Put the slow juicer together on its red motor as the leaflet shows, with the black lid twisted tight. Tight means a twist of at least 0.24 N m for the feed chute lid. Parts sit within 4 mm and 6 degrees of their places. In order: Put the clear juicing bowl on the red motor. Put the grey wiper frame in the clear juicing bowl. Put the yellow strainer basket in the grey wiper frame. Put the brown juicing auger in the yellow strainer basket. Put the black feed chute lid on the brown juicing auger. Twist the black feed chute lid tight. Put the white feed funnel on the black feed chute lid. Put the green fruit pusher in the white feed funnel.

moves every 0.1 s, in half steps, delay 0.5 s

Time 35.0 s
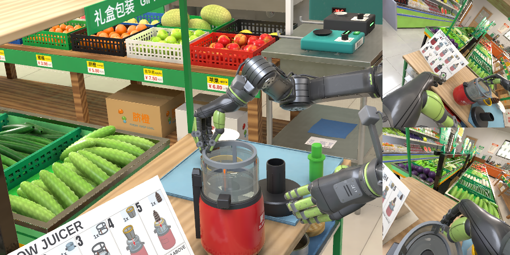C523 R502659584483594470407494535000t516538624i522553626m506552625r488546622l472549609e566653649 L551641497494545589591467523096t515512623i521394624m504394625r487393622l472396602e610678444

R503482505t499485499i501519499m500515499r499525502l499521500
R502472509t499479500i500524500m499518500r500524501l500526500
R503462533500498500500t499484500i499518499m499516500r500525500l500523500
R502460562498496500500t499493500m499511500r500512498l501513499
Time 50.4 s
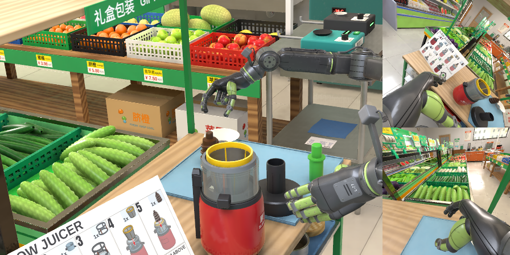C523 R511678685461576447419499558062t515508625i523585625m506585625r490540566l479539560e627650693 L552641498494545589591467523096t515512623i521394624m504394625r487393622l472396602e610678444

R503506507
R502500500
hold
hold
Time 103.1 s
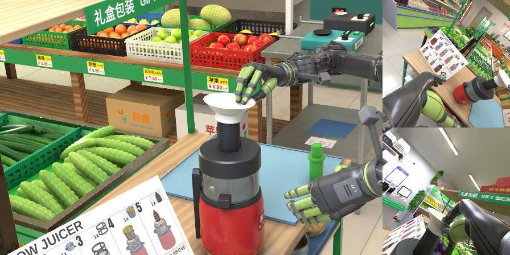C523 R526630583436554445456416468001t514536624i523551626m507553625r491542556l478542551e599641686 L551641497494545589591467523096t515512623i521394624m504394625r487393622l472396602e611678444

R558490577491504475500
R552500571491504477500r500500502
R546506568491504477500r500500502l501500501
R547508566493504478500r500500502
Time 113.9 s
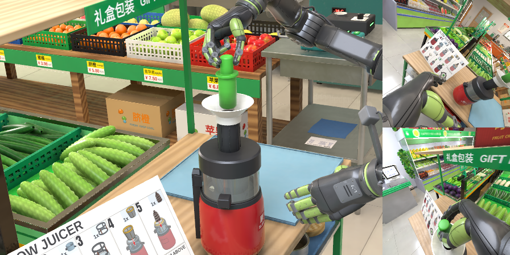C523 R516606577499575434400500501023t515525624i524562625m506564626r490542556l478542551e576612664 L551641497494545589591467523096t515512623i521394624m504394625r487393622l472396602e611678444

R503542503
R503538503
R503532503
R503524503
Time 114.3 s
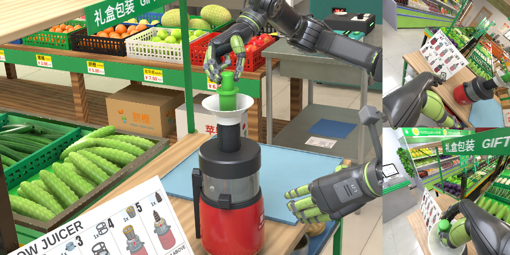C523 R516615577499575434400500501023t515525624i524562625m506564626r490542556l478542551e576616666 L552641497494545589591467523096t515512623i521394624m504394625r487393622l472396602e611678444

R502516502
hold
R503500503
hold
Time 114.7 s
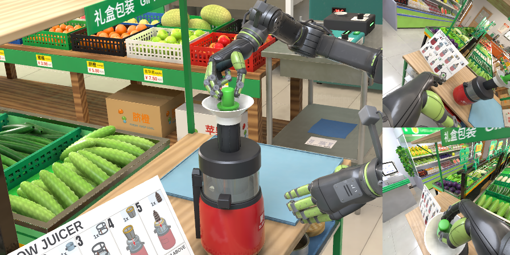C523 R516624577499575434400500501023t515525624i524562625m506564626r490542556l478542551e577620669 L552641497494545589591467523096t515512623i521394624m504394625r487393622l472396602e611678444

hold
Rt500511497i499494498m500494498r500501500
R502496500t500504499i500498499m500498499
Rt500499500i500501500m500501500r500499500
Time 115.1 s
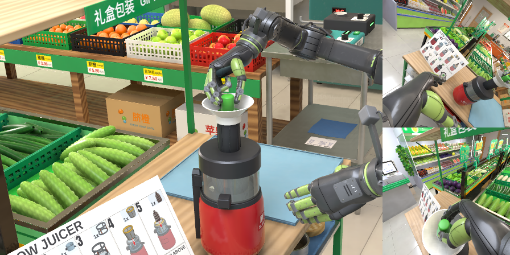C523 R516627577499575434400500501023t515525624i524562625m506564626r490542556l478542551e578622669 L552641497494545589591467523096t515512623i521394624m504394625r487393622l472396602e611678444

R503492503t500497500i500504500m500503500r500499500
R503482503t500495500i500505500m500505500
R507468506t501485500i500519500m500518499r500499504l500499501
R516446520498500502500t500489500i500516500m500515500l501498505
R528428537495500503500t500494500r500499507l500499504
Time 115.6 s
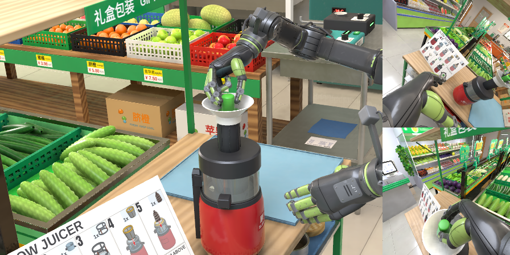C523 R515627577499575434400500501025t515524624i524563625m506565626r490543556l478542551e578622669 L552641497494545589591467523096t515512623i521394624m504394625r487393622l472396602e611678444

R547434562492500506500m500502500l500499503
R562448580490500510500t500501500r500500504l500500502e567502558
R570464590488500509500e583514566
R572474590488498509500r500500502l500500502e592524564
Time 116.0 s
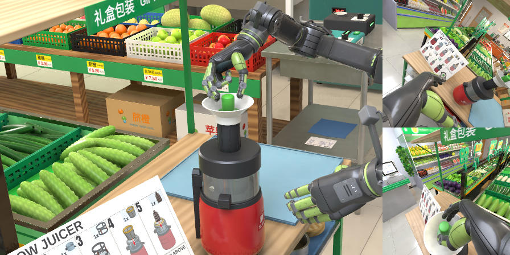C523 R516623577499575434400500501045t515515625i524575626m506576626r491541558l478541552e578621669 L551641497494545589591467523096t515512623i521394624m504394625r487393622l472396602e611678444

R569490585485498511500l500500502e603536560
R565500576485500513500e611534552
R549510554487500511500l501499502
R532512532490500508500
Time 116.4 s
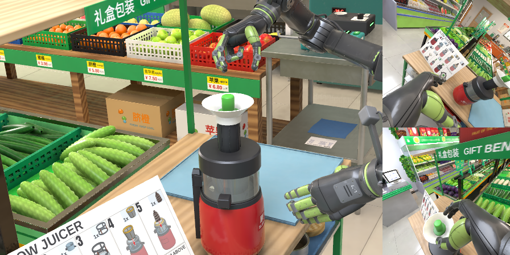C523 R528609593494570428400494502054t515512624i524582625m506582625r491540564l478540557e592620681 L552641497494545589591467523096t515512623i521394624m504394625r487393622l472396602e611678444

R515508514
R505502503498498502500
hold
hold
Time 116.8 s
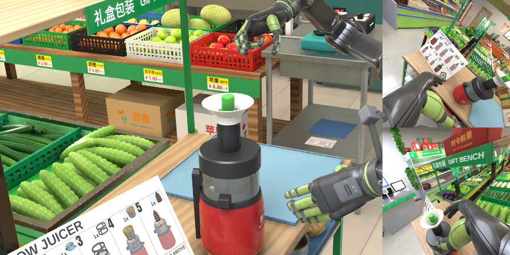C523 R540608609489561422401486503054t515512624i524582625m506582625r491540566l478539559e614627692 L552641498494545589591467523096t515512623i521394624m504394625r487393622l472396602e611678444

hold
hold
R502498498
hold
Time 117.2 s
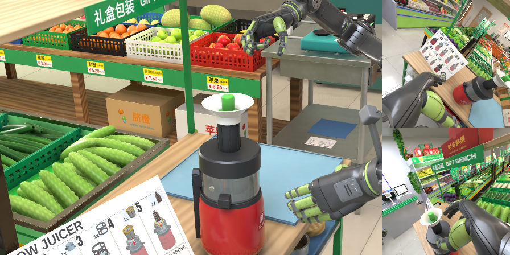C523 R542610611488559420401484503054t515512624i524582625m506582625r491540566l479539560e619628693 L552641497494545589591467523096t515512623i521394624m504394625r487393622l472396602e611678444

R500500498
hold
hold
hold
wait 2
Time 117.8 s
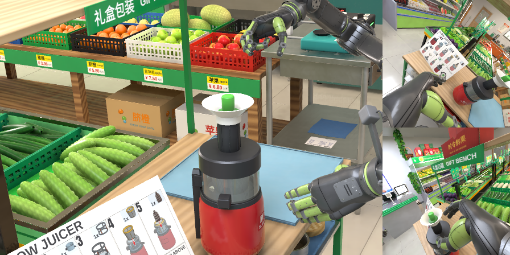C523 R542610610488559420401484503054t515512624i524582625m506582625r491540566l479539560e618628693 L552641498494545589591467523096t515512623i521394624m504394625r487393622l472396602e611678444

hold
hold
hold
hold
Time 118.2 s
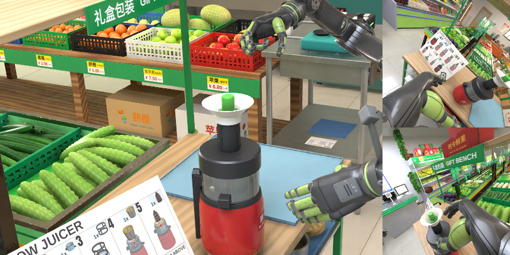C523 R541610610488559420401484503054t515512624i524582625m506582625r491540566l479539560e618628693 L552641498494545589591467523096t515512623i521394624m504394625r487393622l472396602e611678444

hold
hold
hold
hold
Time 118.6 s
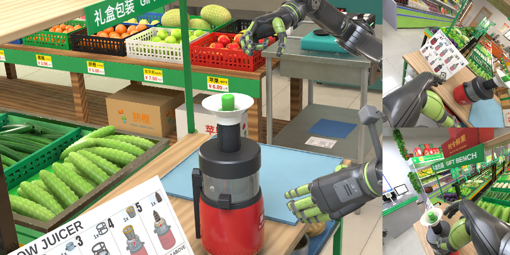C523 R541610610488559420401484503054t515512624i524582625m506582625r491540566l479539560e618628693 L552641498494545589591467523096t515512623i521394624m504394625r487393622l472396602e611678444

done
